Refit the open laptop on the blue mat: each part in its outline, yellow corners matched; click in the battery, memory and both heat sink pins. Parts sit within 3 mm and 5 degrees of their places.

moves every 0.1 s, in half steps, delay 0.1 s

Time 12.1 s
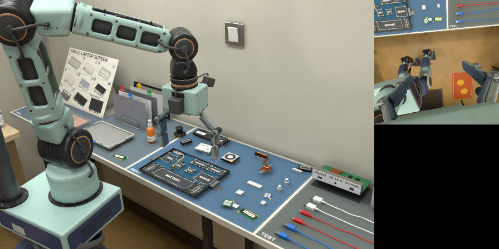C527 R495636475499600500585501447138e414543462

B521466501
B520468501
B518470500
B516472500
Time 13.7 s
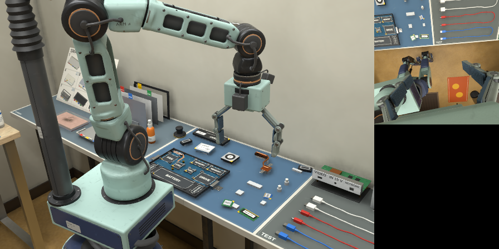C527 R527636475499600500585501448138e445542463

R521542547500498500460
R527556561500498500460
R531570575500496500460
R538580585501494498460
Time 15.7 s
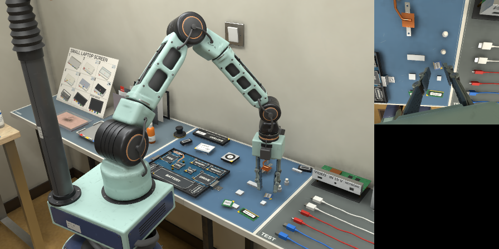C527 R553708534500600500592500461041e493573536

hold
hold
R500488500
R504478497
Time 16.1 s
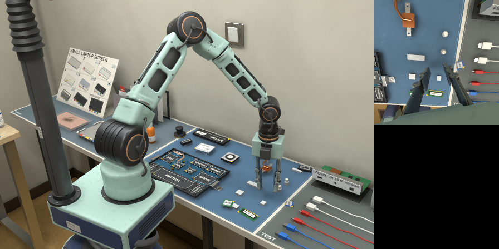C527 R553708534500600500592500461041e493572535

R521478486
R540488471
R551500463
R547510466
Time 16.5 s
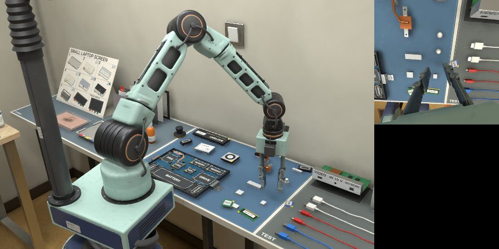C527 R559704530500600500592500461041e497573532

R530518477500502500500
R517522489
R506514496
hold
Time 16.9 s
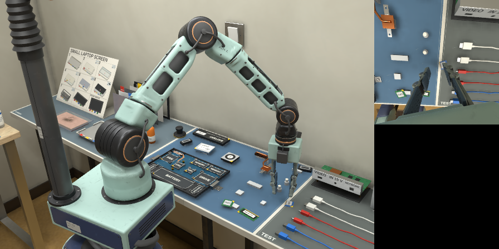C527 R564708526499600500592500460041e502577531

hold
hold
R500500500
R507506495500498500500
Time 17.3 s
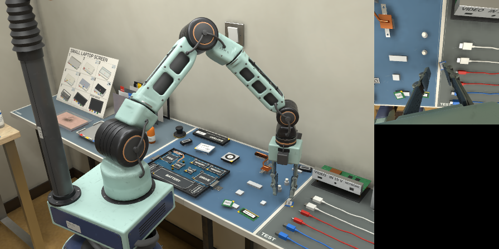C527 R564708526500600500592500460041e502577531

R522516484500496500500e519518498
R525522481
R518524487
R509522496
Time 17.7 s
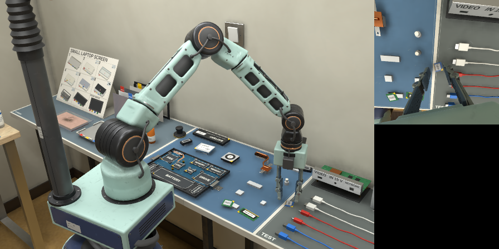C527 R569712523499600500592500462041e506581531

R504522497
R501518498
R500510500
hold
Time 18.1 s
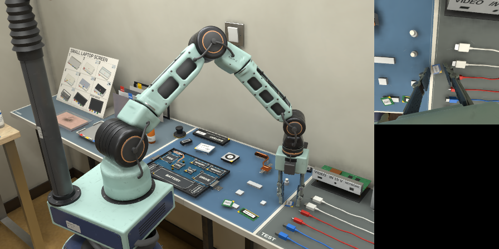C527 R569715523500600500592500462041e508583531

hold
R500508500500500500481
hold
hold
hold
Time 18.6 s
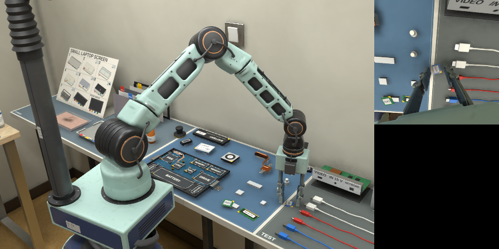C527 R569715523499600500592501462031e508583530

hold
hold
R500508500501500498494
hold
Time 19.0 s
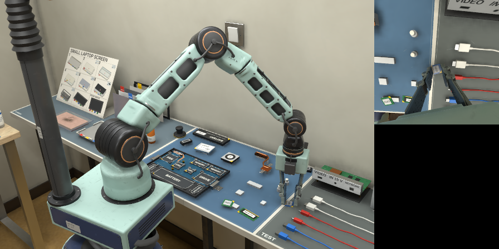C527 R569715523499600500592501462026e508583530

hold
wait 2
R500492500
R496474503500502500500
R477454513500514500500
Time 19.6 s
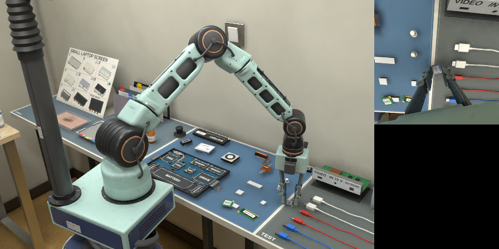C527 R569712523500600500592500461026e507581530

R457446527500526500500
R432460546500542500500e427462537
R411478560499554502500
R401494566499562502500
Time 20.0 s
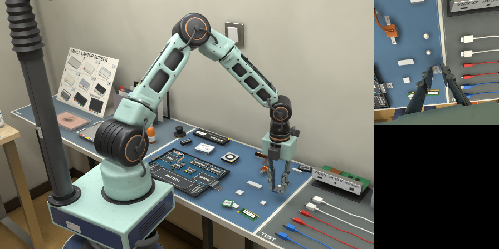C527 R555704532500600500577500436026e492572536

R399498565499568502500
R399500565502574501500e410492544
R398502567502578501500
R398502567501580503500
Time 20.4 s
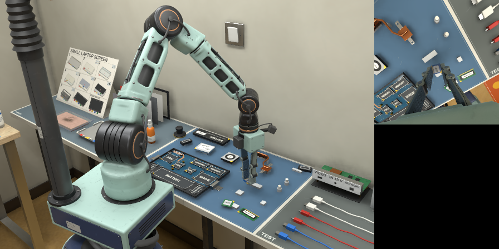C527 R533704546501600500532500405026e472570546

R398500567501580503500
R399500565502578501500
R398502567502576501500e395510520
R398502567501570503500e397516517
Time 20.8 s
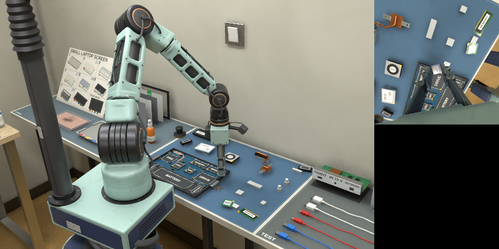C527 R513704559501600500480500402026e455570550

R401502566501564503500e403516509
R410502557502552501500e416514502
R426506547502538501500
R446510535502526501500
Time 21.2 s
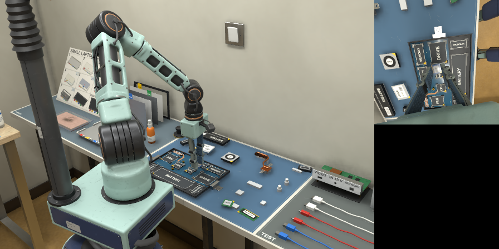C527 R491704573501600500439500421026e430574552

R466512523502514501500
R483508511501506503500
hold
R503500499500500500500
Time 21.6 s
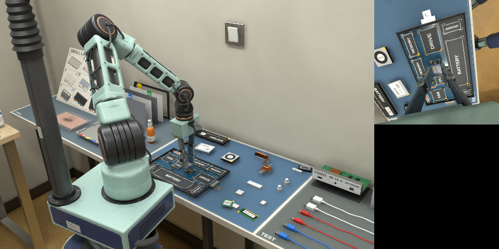C527 R486706576500600500433500426026e427576552

hold
R503502499
R506510496
R510520494500502500500
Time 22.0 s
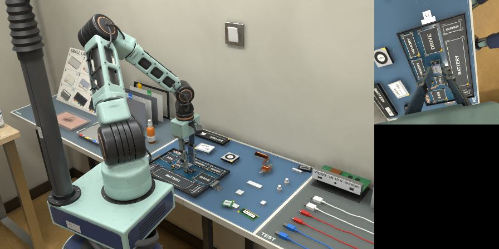C527 R487707576500600500433500425026e428576553

R507520495
R501516498
R500510500
R500508500
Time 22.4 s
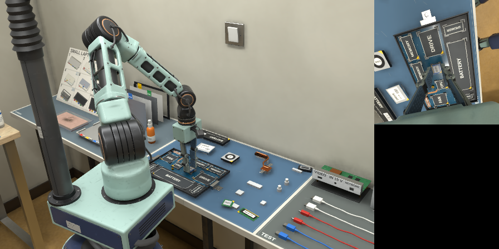C527 R488710575500600500433500426026e430578555

R500506500
hold
hold
R500504500500500500510
R500504500500500500508
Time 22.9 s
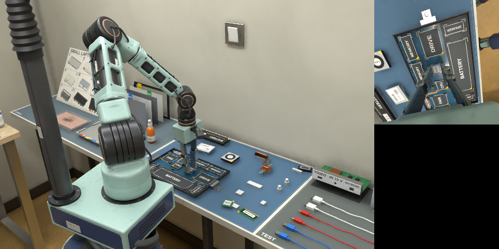C527 R488711575500600500433500426026e430578555

hold
R498502499
R500494500
R501476498
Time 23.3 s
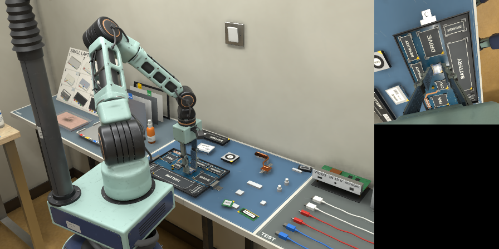C527 R488711575500600500433500426034e430578555

R521464498500498500500
R557466498500496500503e526496502
R591476497500494500503e552510518
R613488495500494500500
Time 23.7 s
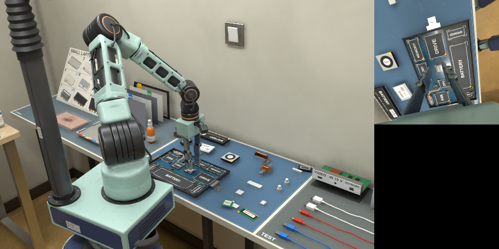C527 R497704575500600500434500425037e435577555

R624496494500492500500
R629500494500490500500
R624500494500490500500
R627500493501488498500e592540514
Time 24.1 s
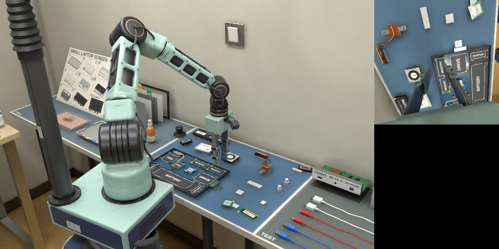C527 R523703574499600500439499421037e457583559

R629500494501488498500
R629500494501488498500
R626500495501488498500
R626500495501490498500
